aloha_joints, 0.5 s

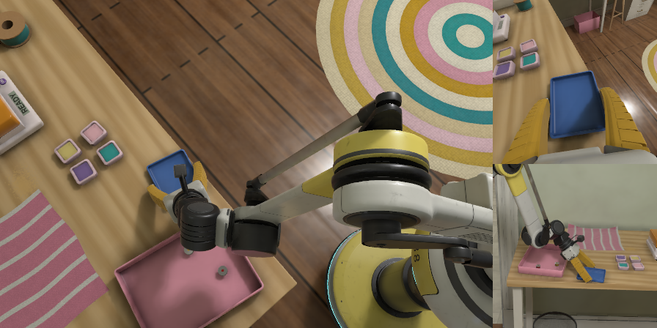R joints 1 66 157 -38 68 64, 702 -154 9, 37 -57 -73, -84 -55 0, 96. Torso joints 166. Camera 504 152 964, 3 -35 -94, -100 -8 0
[0.010, 1.146, 2.742, -0.658, 1.183, 1.113, 0.86, 0.166]

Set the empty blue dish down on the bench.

[0.008, 1.119, 2.733, -0.658, 1.183, 1.115, 1.00, 0.166]
